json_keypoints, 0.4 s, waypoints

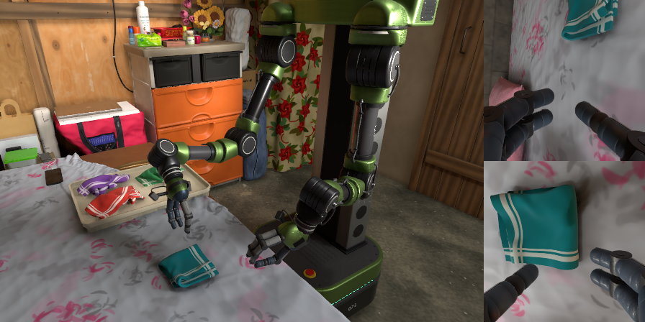R 605 12 581, 4 26 -97, 11 -96 -25, 51, tips 0 -34 145, 12 33 147, -12 33 147. L 509 282 601, 82 -25 -52, -54 -1 -84, 21, tips 0 19 146, 12 -18 146, -12 -18 146. Base. Camera 900 842 1192, -48 -77 -41, -85 53 0
{"right": {"points": [599.8, -18.3, 697.3, 601.2, 46.4, 590.2, 608.7, -21.7, 572.6], "thumb": [0.0, -34.5, 145.4], "index": [11.5, 33.5, 146.9], "middle": [-11.5, 33.2, 146.7]}, "left": {"points": [410.5, 312.9, 662.9, 497.8, 282.3, 583.7, 519.6, 282.6, 618.1], "thumb": [0.0, 19.4, 145.5], "index": [11.5, -18.5, 146.4], "middle": [-11.5, -18.3, 146.3]}, "base": [0.0, 0.0, 0.000]}

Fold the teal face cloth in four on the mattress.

{"right": {"points": [615.1, -21.0, 662.6, 612.0, 47.6, 560.2, 616.7, -4.9, 540.4], "thumb": [0.0, -29.6, 144.4], "index": [11.5, 28.5, 145.9], "middle": [-11.5, 28.3, 145.7]}, "left": {"points": [410.6, 312.9, 662.8, 497.7, 282.4, 583.5, 519.7, 282.6, 618.1], "thumb": [0.0, 19.8, 145.8], "index": [11.5, -18.8, 146.5], "middle": [-11.5, -18.6, 146.4]}}
